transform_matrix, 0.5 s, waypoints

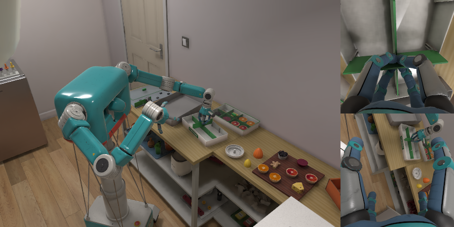R 426 -95 410, -5 77 -64, 100 3 -4, 126, tips 0 -73 123, 72 0 123, 0 72 123, -72 0 123. L 535 407 62, -14 -10 -98, -3 -99 11, 1, tips 0 7 121, 7 0 122, 0 -7 122, -7 0 122. Base. Camera 804 -1185 1172, -25 80 -54, 96 28 -3
right matrix: 0.013 0.999 -0.045 0.426 0.637 0.027 0.770 -0.095 0.771 -0.039 -0.636 0.410; gripper: 0.126; thumb: 0.000 -0.073 0.123; index: 0.072 0.000 0.123; middle: 0.000 0.072 0.123; ring: -0.072 0.000 0.123
left matrix: 0.989 -0.033 -0.141 0.535 -0.048 -0.993 -0.104 0.407 -0.137 0.109 -0.985 0.062; gripper: 0.001; thumb: 0.000 0.007 0.121; index: 0.007 0.000 0.122; middle: 0.000 -0.007 0.122; ring: -0.007 0.000 0.122
base: 0.000 0.000 0.000

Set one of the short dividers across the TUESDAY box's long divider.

right matrix: 0.012 0.999 -0.045 0.426 0.637 0.027 0.770 -0.095 0.771 -0.038 -0.636 0.410
left matrix: 0.990 -0.033 -0.140 0.534 -0.048 -0.994 -0.102 0.406 -0.136 0.108 -0.985 0.062; gripper: 0.010; thumb: 0.000 0.012 0.122; index: 0.012 0.000 0.123; middle: 0.000 -0.012 0.123; ring: -0.011 0.000 0.122
